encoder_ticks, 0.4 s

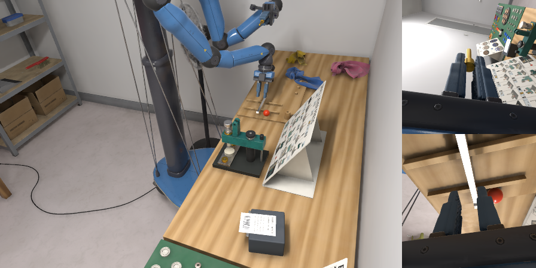R joints -51 27 59 -13 -102 141, 400 108 861, -1 -35 -94, 100 -1 0, 26. L joints 24 4 123 105 -109 39, 391 133 1233, 1 -100 0, 0 0 -100, 14. Torso joints 769. Base. Camera 762 -1248 1717, -38 69 -61, 91 41 -10
1465,2357,2723,1906,882,3649,26,2325,2093,3443,3242,808,2494,14,769,0,0,2048

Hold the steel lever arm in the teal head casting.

1467,2357,2716,1907,892,3647,26,2324,2093,3443,3241,808,2494,0,769,0,0,2048
